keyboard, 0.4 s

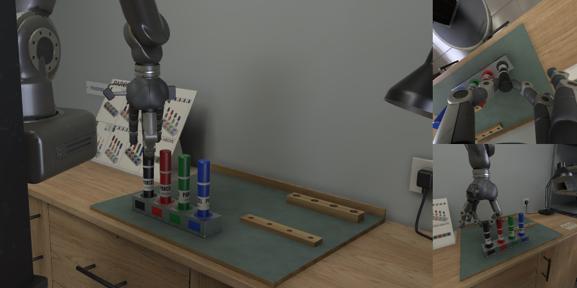R -158 307 1244, 0 100 7, -21 -7 98, 19, tips 0 -21 174, 30 95 176, 0 21 177, -30 100 175. Base. Camera 480, 0 23 97, 100 -2 0

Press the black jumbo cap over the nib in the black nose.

> r12 w1 z4 thumb 0 -39 19 middle 0 58 38
